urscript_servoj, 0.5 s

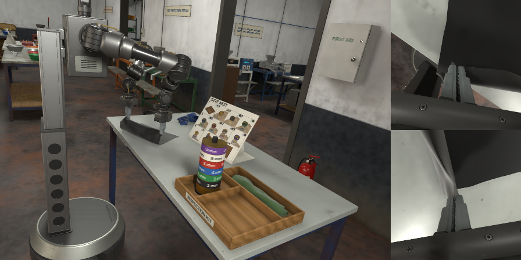R joints 79 19 -119 99 -59 -15 47, 444 -162 79, 0 0 -100, 86 52 0, 2. L joints 78 4 -122 121 -67 -27 56, 304 85 101, 0 0 -100, 51 -86 0, 2. Torso joints 884. Base. Camera -119 -1567 654, 46 82 -34, 89 -45 12
servoj([1.3777, 0.3387, -2.0753, 1.7331, -1.0331, -0.2666, 0.8226]) # right
rq_move(250) # right
servoj([1.3621, 0.0651, -2.1364, 2.1051, -1.1615, -0.4678, 0.9702]) # left
rq_move(249) # left
set_torso([0.884])
set_base([0.000, 0.000, 0.0000])

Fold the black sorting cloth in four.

servoj([1.3352, 0.2361, -2.0746, 1.4809, -0.9939, -0.1805, 0.7134]) # right
rq_move(255) # right
servoj([1.3387, 0.2005, -2.1699, 1.9251, -1.0238, -0.4283, 0.6417]) # left
rq_move(254) # left
set_base([0.000, 0.000, -0.0005])
